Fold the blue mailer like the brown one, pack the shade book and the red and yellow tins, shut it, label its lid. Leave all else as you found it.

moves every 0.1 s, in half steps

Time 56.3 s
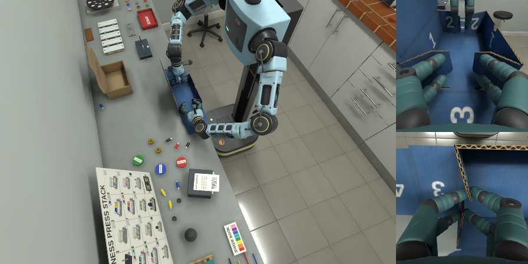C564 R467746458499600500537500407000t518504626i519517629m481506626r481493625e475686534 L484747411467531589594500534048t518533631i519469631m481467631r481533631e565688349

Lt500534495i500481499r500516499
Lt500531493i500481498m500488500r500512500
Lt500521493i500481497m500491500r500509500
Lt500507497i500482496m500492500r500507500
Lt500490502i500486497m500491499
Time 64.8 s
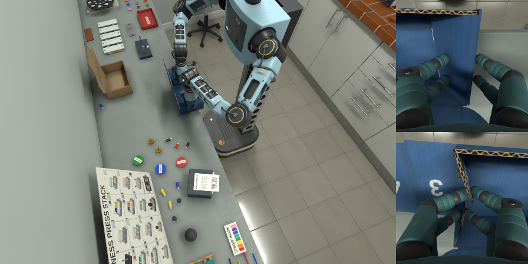C564 R470746458493600497537500407000t518505624i519518629m481506626r481493625e476687535 L484743411492600498532501405035t518525631i519474631m481473631r481526631e539685354

R503506499503500499500 L497510484479498558500
R504502499505500493500 L495508490477500564500t500501500
R506500500506500489500 L494510492477500566500i500503500
R506496500506500489500 L496514494477500566500
R506496500505500491500 L498518495477500566500i500504500
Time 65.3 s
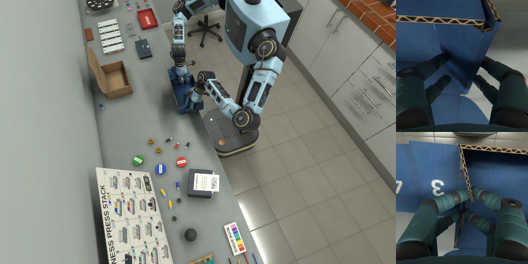C564 R471746457498600499537500407000t518506624i519519630m481506626r481493625e476687534 L482744408451586483533500406037t518526631i519473632m481474631r481526631e548687352

L499520497477500564500
L503516499483502547500
R503500499500500500500 Li500503499
hold
Lt500499500
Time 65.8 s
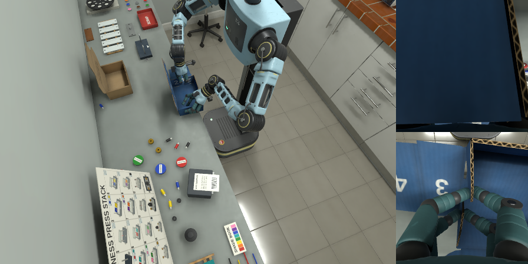C564 R471746457500600500537500407000t519506624i519519630m481506626r481493625e475687534 L481746408428566476532500405035t518526631i519475631m481474631r481526631e552692354

hold
hold
R502502501 Li500501500m500512500r500488500
hold
L502500501i500501500m500512500r500497500
